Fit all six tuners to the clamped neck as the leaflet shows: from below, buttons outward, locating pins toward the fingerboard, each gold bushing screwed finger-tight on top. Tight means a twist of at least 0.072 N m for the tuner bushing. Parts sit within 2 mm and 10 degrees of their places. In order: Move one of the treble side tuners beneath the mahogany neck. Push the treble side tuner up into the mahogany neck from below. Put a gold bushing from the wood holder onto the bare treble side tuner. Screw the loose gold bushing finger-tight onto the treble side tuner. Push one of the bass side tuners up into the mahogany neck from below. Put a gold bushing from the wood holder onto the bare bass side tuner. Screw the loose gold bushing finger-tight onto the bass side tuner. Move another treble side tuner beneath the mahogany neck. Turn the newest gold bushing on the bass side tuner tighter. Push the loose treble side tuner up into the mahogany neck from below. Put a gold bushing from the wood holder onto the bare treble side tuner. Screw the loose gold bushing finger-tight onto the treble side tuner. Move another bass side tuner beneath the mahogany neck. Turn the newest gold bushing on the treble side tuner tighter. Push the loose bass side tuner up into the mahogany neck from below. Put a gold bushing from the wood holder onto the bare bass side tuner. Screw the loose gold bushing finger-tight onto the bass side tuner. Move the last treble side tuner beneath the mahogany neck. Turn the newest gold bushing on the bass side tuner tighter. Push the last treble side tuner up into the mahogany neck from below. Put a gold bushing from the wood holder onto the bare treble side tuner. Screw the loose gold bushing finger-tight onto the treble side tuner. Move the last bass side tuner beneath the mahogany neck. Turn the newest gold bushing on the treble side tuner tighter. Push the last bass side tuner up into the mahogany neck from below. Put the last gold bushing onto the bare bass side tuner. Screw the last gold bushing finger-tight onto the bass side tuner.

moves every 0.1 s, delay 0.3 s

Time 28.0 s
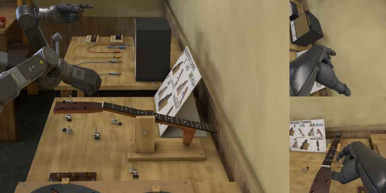C523 R449640603506573569600500492021t515522625i515572625m507544574r490540566l479539560e394610497 L436588676595486471469487406072t515512623i515394624m506456574r490460566l479461560e394664695

B479458532
B485471523
B492485512
hold
hold
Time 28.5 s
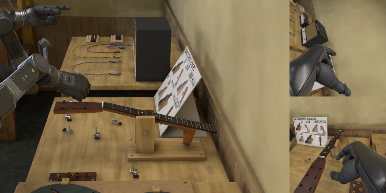C523 R441640589497572570600500505021t515522625i515572625m507544574r490540566l479539560e401610478 L418587659598486483482488402072t515512623i515394624m506456574r490460566l479461560e373664674

hold
hold
hold
R498499498
hold
